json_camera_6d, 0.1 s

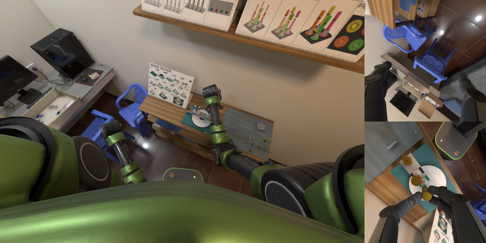R 209 -88 904, -5 50 87, -83 47 -32, 10, tips 0 -14 145, 12 14 146, -12 13 146. L -435 97 805, -35 -4 94, -13 99 0, 126, tips 0 75 145, 12 -74 147, -12 -74 147. Base. Camera 989, 0 -44 -90
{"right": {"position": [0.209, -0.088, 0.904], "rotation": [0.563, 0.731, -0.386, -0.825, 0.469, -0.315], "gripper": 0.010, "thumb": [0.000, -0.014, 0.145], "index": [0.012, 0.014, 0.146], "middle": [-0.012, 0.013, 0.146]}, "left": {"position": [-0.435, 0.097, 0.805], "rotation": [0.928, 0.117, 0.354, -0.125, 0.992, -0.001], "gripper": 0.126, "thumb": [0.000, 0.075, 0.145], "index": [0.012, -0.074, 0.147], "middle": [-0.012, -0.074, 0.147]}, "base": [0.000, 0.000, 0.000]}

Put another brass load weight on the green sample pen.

{"right": {"position": [0.209, -0.087, 0.905], "rotation": [0.563, 0.731, -0.386, -0.825, 0.469, -0.315], "gripper": 0.000, "thumb": [0.000, -0.006, 0.142], "index": [0.012, 0.006, 0.143], "middle": [-0.012, 0.008, 0.144]}, "left": {"position": [-0.435, 0.097, 0.805], "rotation": [0.928, 0.117, 0.354, -0.125, 0.992, 0.000], "gripper": 0.126, "thumb": [0.000, 0.075, 0.145], "index": [0.012, -0.074, 0.147], "middle": [-0.012, -0.074, 0.147]}, "base": [0.000, 0.000, 0.000]}
